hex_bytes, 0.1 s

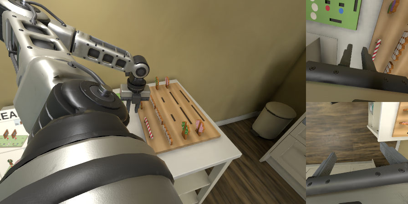R 305 173 113, 0 100 0, -44 0 90, 110. L -91 401 442, -21 98 5, 95 19 24, 24. Base. Head 64 39. Camera 520, 0 63 78, 100 0 0

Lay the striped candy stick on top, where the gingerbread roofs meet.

8008008008008008000007B888382074B7B17CDC7A800800800800800
